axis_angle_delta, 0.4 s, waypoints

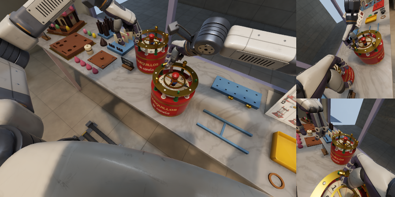R 539 45 203, -9 36 -93, 97 24 0, 6, tips 15 31 124, 15 61 125, 7 43 73, -10 40 65, -21 39 59. L 547 217 272, 0 0 -100, -42 91 0, 37, tips 15 -21 124, 24 -73 126, 6 -73 125, -10 -40 66, -21 -39 59. Camera 118 18 550, 53 14 -84, 26 -97 0

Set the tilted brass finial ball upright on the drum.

right position: 0.0 0.0 1.5; rotation: -0.78 -0.35 0.51 3.4; gripper: 0.0; thumb: 0.0 0.5 -0.1; index: 0.0 -0.4 -0.1; middle: 0.0 0.0 -0.4; ring: 0.0 0.0 -0.4; little: 0.0 0.1 -0.4
left position: 0.0 0.0 0.0; thumb: 0.0 0.0 0.0; index: 0.0 0.0 0.0; middle: 0.0 0.0 0.0; ring: 0.0 0.0 0.0; little: 0.0 0.0 0.0
